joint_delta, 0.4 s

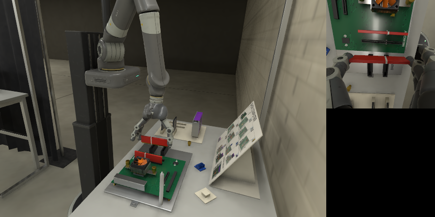R joints 34 38 10 136 -80 15 -135, 382 -179 115, 1 -13 -99, -100 -1 -1, 126, tips 0 -77 176, 30 94 176, 0 72 179, -30 94 176. Torso joints 955. Base. Camera 674 -950 566, -29 89 -34, 95 32 3

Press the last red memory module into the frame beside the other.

R434563408462387464632485t500530502i500500500m500455498r500500500 B500500500
